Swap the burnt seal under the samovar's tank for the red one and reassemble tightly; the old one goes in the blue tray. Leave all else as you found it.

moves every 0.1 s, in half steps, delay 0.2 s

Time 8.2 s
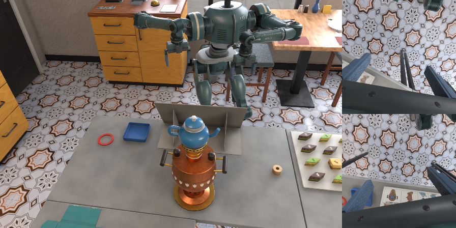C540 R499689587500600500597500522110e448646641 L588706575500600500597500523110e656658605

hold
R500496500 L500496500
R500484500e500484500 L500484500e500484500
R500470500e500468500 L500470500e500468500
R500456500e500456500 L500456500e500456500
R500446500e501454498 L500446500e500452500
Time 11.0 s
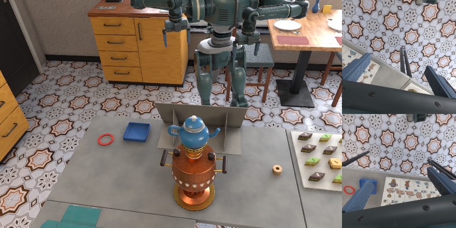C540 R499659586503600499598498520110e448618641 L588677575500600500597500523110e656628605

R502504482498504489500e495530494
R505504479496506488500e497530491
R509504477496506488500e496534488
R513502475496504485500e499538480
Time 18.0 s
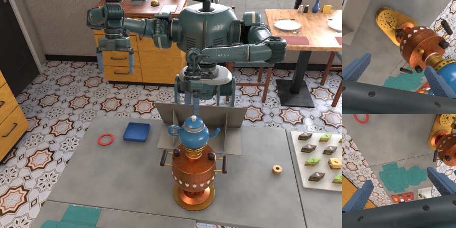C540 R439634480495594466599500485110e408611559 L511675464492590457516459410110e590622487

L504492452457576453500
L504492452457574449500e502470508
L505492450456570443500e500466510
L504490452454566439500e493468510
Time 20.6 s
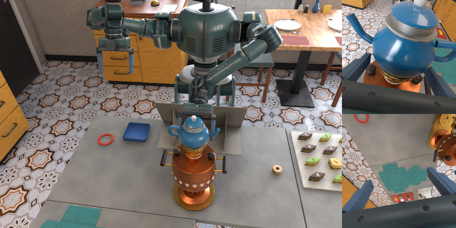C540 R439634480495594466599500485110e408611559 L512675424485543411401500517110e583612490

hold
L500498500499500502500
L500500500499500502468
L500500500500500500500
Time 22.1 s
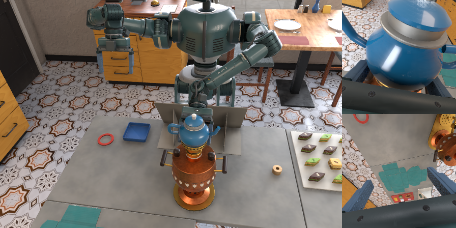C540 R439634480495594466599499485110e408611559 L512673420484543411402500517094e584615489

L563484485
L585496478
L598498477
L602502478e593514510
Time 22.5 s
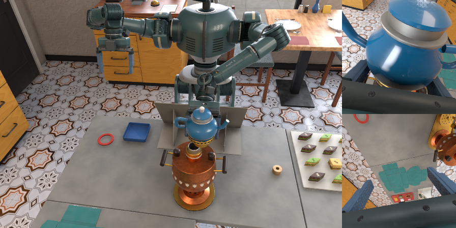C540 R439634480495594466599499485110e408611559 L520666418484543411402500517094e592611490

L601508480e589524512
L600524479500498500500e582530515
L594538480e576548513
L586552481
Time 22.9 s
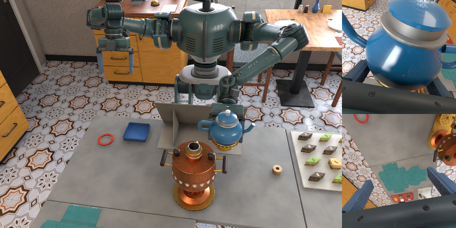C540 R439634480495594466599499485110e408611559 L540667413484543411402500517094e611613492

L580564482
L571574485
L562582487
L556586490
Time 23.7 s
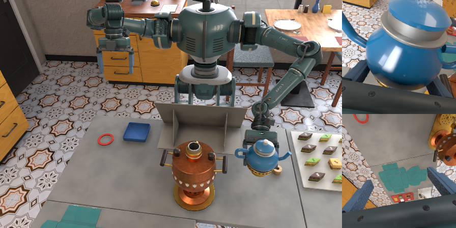C540 R439634480495594466599499485110e408611559 L571696406485543411401500517094e630635496

L554586489
L553586490
L552588492
L550582491
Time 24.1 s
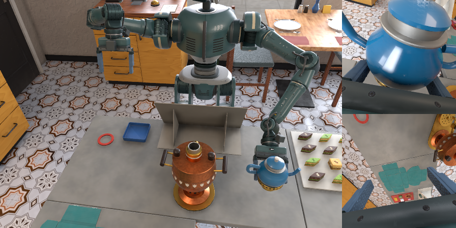C540 R439634480495594466599499485110e408611559 L583715403485542411401500516094e631647497

L542574492
L528568495
L513560499
L503546499
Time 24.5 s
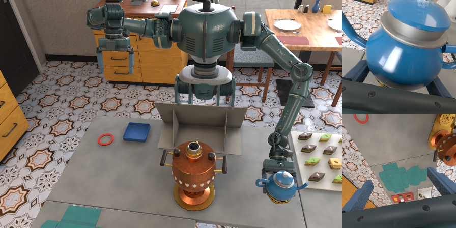C540 R439634480495594466599500485110e408611559 L593733401485543411401500516094e630661500

L500532500
L500524500
L499520502
L499512502
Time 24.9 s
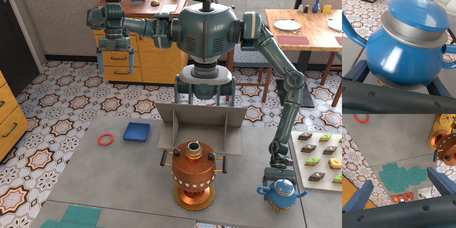C540 R439634480495594466599500485110e408611559 L595744401485542411401500516094e625670502

hold
hold
L499510502503500499514
hold
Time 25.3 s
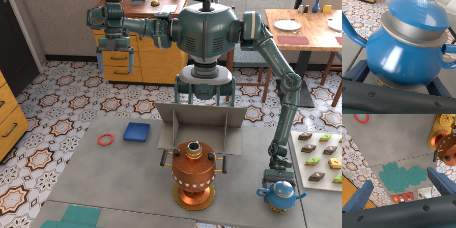C540 R439634480495594466599499485110e408611559 L595746401485541410401500516094e623673502

hold
L499500502
L498498506
L505488525e529476503
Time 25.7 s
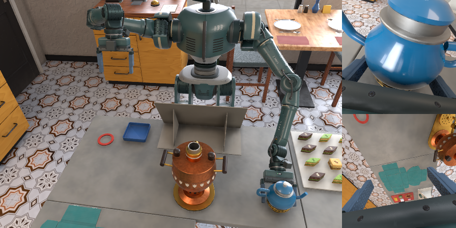C540 R439634480495594466599499485110e408611559 L595747401486542411401500516108e622673502

L509476550
L511460568
L511448573
L509424550
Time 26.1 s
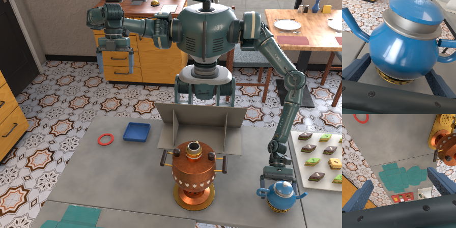C540 R439634480495594466599499485110e408611559 L596745406486543411401500516108e628669503

L505400525
L499384504
L499384502e534428514
L498404499e525438513
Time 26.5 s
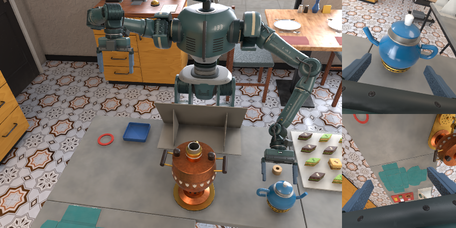C540 R439634480495594466599499485110e408611559 L598729417486543411401500516108e642656508

L498432499
L498464499
hold
hold
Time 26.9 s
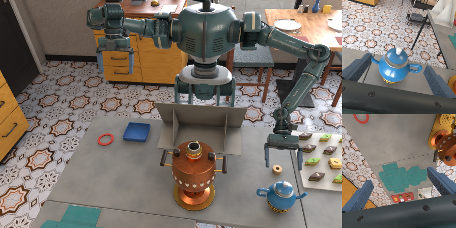C540 R439634480495594466599499485110e408611559 L597710417486543411401500516108e648644511

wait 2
B499501501
B498504511
B497509528
B495515546
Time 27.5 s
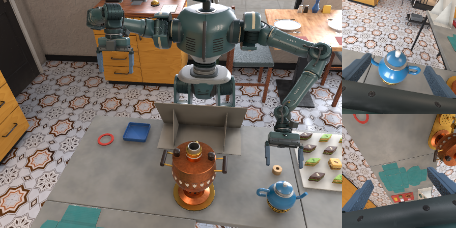C540 R439634480495594466599499485110e408611559 L597708417486543411401500516108e649643511

L506502499 B493520557
B493521560
B494519556
B495514543
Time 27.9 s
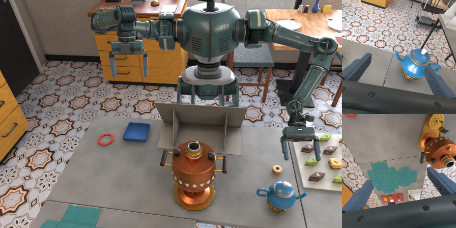C540 R457634471499594466600499496110e417611546 L622708426496543410400500504108e662643526

B497507524
hold
hold
hold
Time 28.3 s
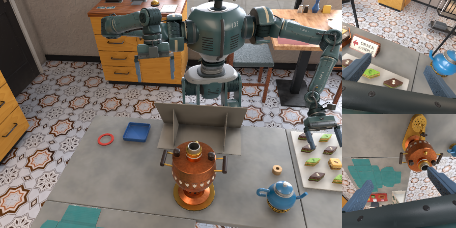C540 R480634463503594466600500509110e430611532 L648708440507543410400500492108e675643544

hold
hold
hold
R499502497501504498466 L496498499500500500460
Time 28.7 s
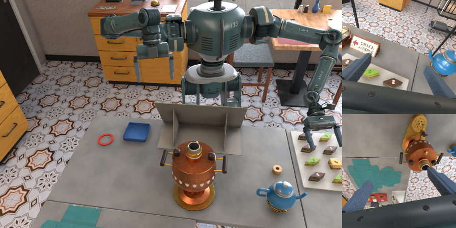C540 R478634463503594466600500509110e429611532 L647708440507543410400500492108e674643543

R506506492502528489500 L476486503502504504460
R512514486505554482500 L451470505506508509460
R516520480507576476500 L425452507510510514460
R519524476508590471500 L404438509514512519460
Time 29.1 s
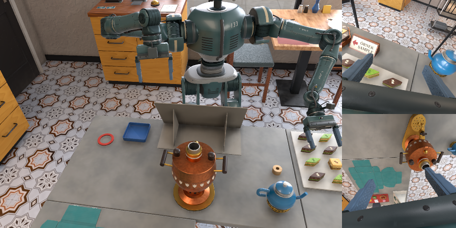C540 R479634463504594466600496501097e430611532 L645707440506543410400499493097e674643543

R521524473509598470500e522486479 L391432510515514520460
R521524473509600470500 L388430511515516520460
R521522473508600471500 L390430512516516519500
R520526475508600471500 L387430512518516520500
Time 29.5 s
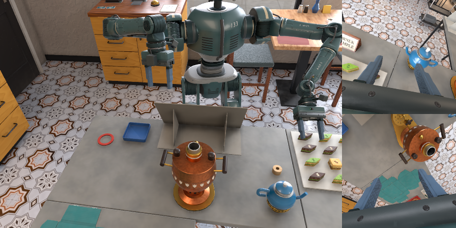C540 R483639458503596470580480443076e433609527 L627695442493551414401487501061e673634541

R520524475506600473500 L387430512518514520500e459426465
R520524475508600474500 L389430514518514520500e460436470
R521522473507602476500e530488477 L389428514518514520500e459446472
R521524473507602478500e530490477 L388432511520514521500e453450470
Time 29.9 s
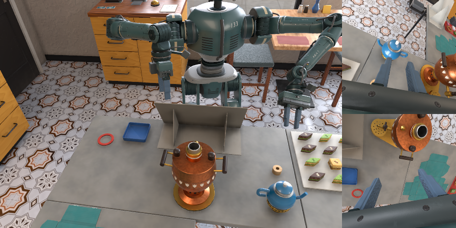C540 R487644452503597475517475405076e438608522 L603681445476559423404473509030e667620535

R521522473507602478500e530492477 L382442502520516521500
R520526475507602478500e529498476 L379460492522516520500
R520524475506602480500e530498477 L386496472522516520500
R521524473505600482500e533496477 L402532452521514519500
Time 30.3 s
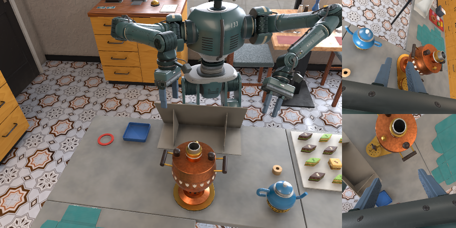C540 R491649447502598479445484418076e445606516 L580667447460564434410458514030e657609528

R521524473507602483500 L425566436519512515500
R521524473507602483500 L444584430514508512500
R520524475507604486500 L458596430510506510500
R520524475506604487500 L469594432509506508500
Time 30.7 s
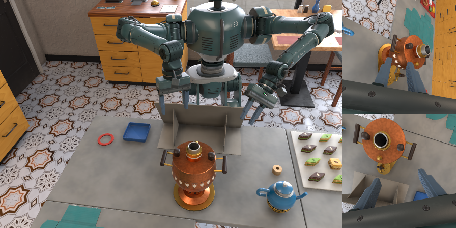C540 R495654441502599483403498476076e452606511 L559671438446567449418445516030e642616515

R523522474506604487500 L480578445508504506500
R521524473505602489500 L487558462505502503500
R520522475507602490500e549502478 L494530481
R520522475506604492500 L500514493
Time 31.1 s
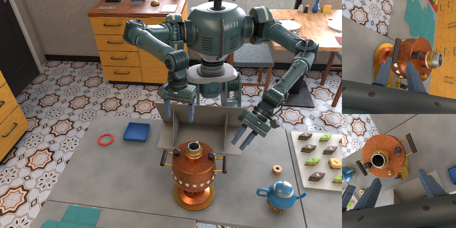C540 R500659436501599488413507548076e460607506 L551689425439567458422439516030e630638506

R523522474505604493500
R523524474505604493500 L503502499502498501500
R520524475506604495500
R520522475506602495500 L502502501500500500500
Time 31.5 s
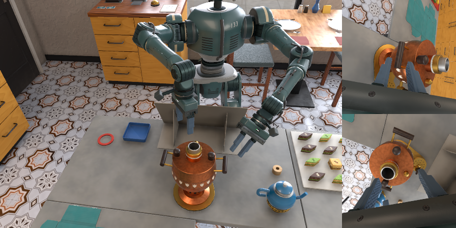C540 R504664430501600492469507595076e470609501 L550693422439567458422439516030e627642505

R520524475505604496500
R520524475504600498500
R517520478504586501500
R514514483503566499500
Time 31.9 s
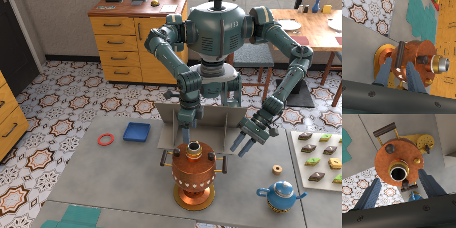C540 R508669425501600497542502591076e482614496 L550693422439567458423439515030e627643505

R508508491502536501500
R502502497500512500500
hold
hold
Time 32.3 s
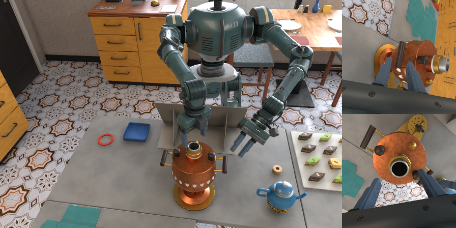C540 R511672421500600500580500561076e493621494 L550693422439567458423439515030e627643505

hold
hold
L498500499
hold
hold
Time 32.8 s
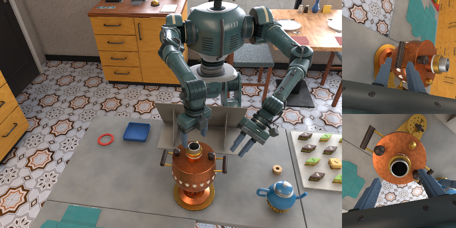C540 R511672421500600500580500560076e493621494 L550693422439567458423439515030e627643505

hold
R498522503 L485514494e482506498
R498544506 L468530490e463516494
R497556505 L459540486e448524491
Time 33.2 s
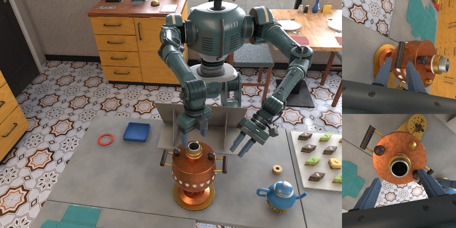C540 R511672421500600500580500560076e493621494 L550693422439567458423439515030e627643505

R498554503 L462538484
R501548503 L468534480
R502540501 L469532479
R500526500 L470530480
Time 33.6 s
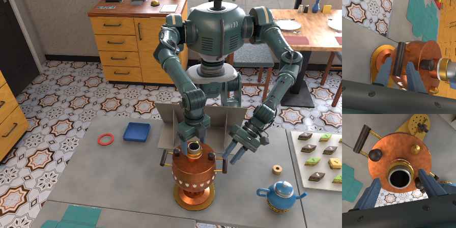C540 R511683422500600500580500560076e489623494 L542701419439567458423438515030e617647504

R500510500 L475528483
L487516491
L494508498
R500500500500500500460 L496506499500500500470
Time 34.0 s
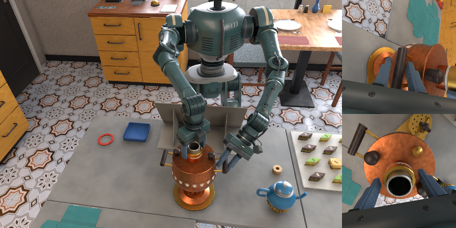C540 R511687422500600500580500560076e488626493 L537706415438567458423438515030e604653504

R500500500500500500460
R498500499500500500460
R498500499500500500460
R500500500500500500490
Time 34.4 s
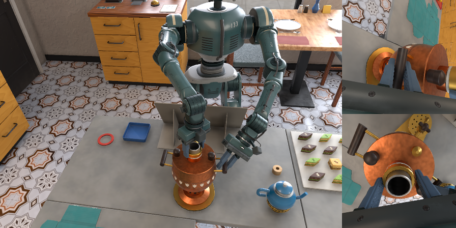C540 R511687422500600500580500560059e488625493 L536707415438567458423438515018e602654504

R500500500500500500490
R500500500500500500490
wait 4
R500500500500452500500
R500500500502402501500 L501500498
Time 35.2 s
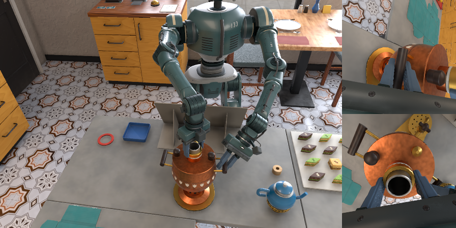C540 R511687422500600500580500560058e488625493 L536707415438567458423438515018e602654504

R500500500502378501500
R500500500503378499500
R500500500503378499500
R500500500503378499500
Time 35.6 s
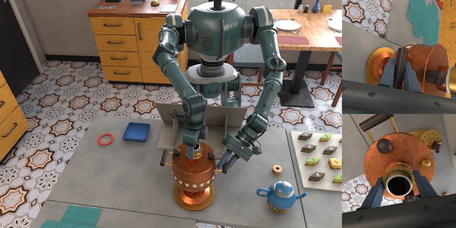C540 R511687422500600499527501596058e487626493 L536707415438567458423438515018e602654504

R500500500503380499500
R500500500503380499500
R500500500502378501500
R500500500502378501500
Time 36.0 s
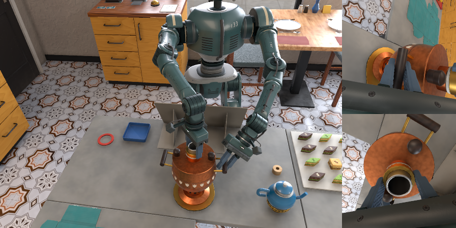C540 R511687422501600500444500583058e487627493 L536707415438567458423438515018e601654504

R500500500502378501500e503498502
R500500500502378501500
R500500500500378500500
R500500500500378500500
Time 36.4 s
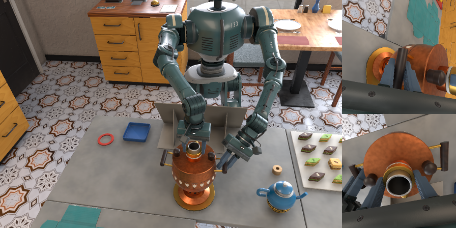C540 R511687422500600500400500510057e487628493 L536707415438567458423438515018e601654504

R500502500500380500500
R500502500500380500500
R500502500502378501500
R500502500503378499500
